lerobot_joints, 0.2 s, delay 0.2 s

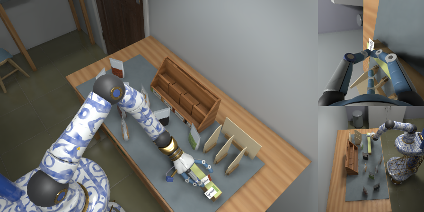R joints -16 58 -26 111 -80 35 10, 501 -255 96, 12 -83 -54, 43 54 -73, 41, tips 0 -8 147, 5 4 146, -61 35 147. Torso joints 565. Base. Camera 134 -408 1078, 41 45 -79, 74 -67 0
{"j1.pos": -15.9, "j2.pos": 58.2, "j3.pos": -26.5, "j4.pos": 110.9, "j5.pos": -80.2, "j6.pos": 35.0, "j7.pos": 10.3, "grip.pos": 29, "thumb_x.pos": 0.0, "thumb_y.pos": -8.5, "thumb_z.pos": 147.5, "index_x.pos": 4.7, "index_y.pos": 3.8, "index_z.pos": 145.6, "middle_x.pos": -61.0, "middle_y.pos": 34.9, "middle_z.pos": 146.7, "t1.pos": 565.2, "forward.pos": 0.0, "left.pos": 0.0, "turn_left.pos": 0.0}

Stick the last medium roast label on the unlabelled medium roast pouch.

{"j1.pos": -15.9, "j2.pos": 56.1, "j3.pos": -26.6, "j4.pos": 111.8, "j5.pos": -79.6, "j6.pos": 35.4, "j7.pos": 8.6, "grip.pos": 29, "thumb_x.pos": 0.0, "thumb_y.pos": -8.2, "thumb_z.pos": 147.0, "index_x.pos": 6.2, "index_y.pos": 4.1, "index_z.pos": 146.2, "middle_x.pos": -61.3, "middle_y.pos": 35.1, "middle_z.pos": 146.7, "t1.pos": 565.3, "forward.pos": 0.1, "left.pos": 0.0, "turn_left.pos": 0.0}
